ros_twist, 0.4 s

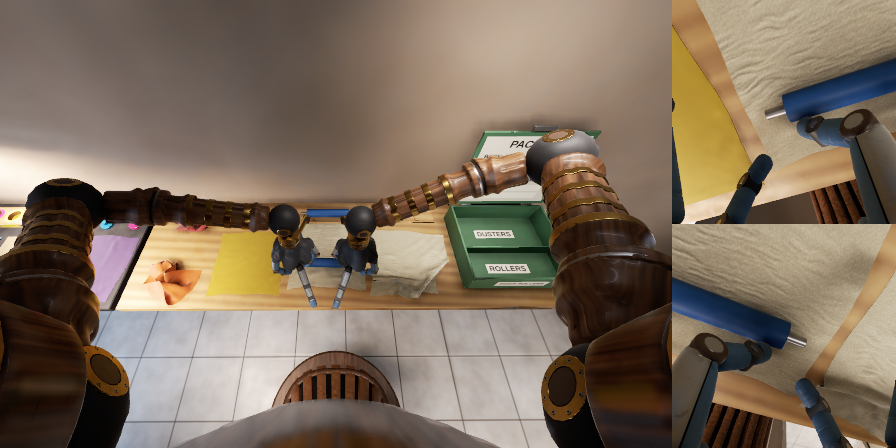R 477 -63 48, 0 0 -100, -42 -91 0, 44, tips 0 -32 178, 146 0 158, 0 32 179, -146 0 157. L 480 131 47, -1 0 -100, 42 -91 0, 45, tips 0 32 179, 146 0 158, 0 -32 178, -145 0 158. Base. Head 0 56. Camera 108 0 872, 56 0 -83, 0 -100 0

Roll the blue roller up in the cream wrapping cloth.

right_twist: {linear: {x: 0.046, y: 0.000, z: -0.005}, angular: {x: 0.00, y: 0.00, z: 0.00}}
right_gripper: {position: 0.046}
right_thumb: {thumb_x: 0.000, thumb_y: -0.003, thumb_z: 0.001}
right_index: {index_x: 0.000, index_y: 0.000, index_z: 0.000}
right_middle: {middle_x: 0.000, middle_y: 0.000, middle_z: 0.000}
right_ring: {ring_x: 0.000, ring_y: 0.000, ring_z: 0.000}
left_twist: {linear: {x: 0.046, y: -0.001, z: -0.005}, angular: {x: 0.00, y: 0.00, z: 0.00}}
left_gripper: {position: 0.047}
left_thumb: {thumb_x: 0.000, thumb_y: 0.000, thumb_z: 0.000}
left_index: {index_x: 0.000, index_y: 0.000, index_z: 0.000}
left_middle: {middle_x: 0.000, middle_y: 0.000, middle_z: 0.000}
left_ring: {ring_x: 0.000, ring_y: 0.000, ring_z: 0.000}
cmd_vel: {linear: {x: 0.000, y: 0.000}, angular: {z: 0.000}}
head: {pan: 0.00, tilt: 0.00}
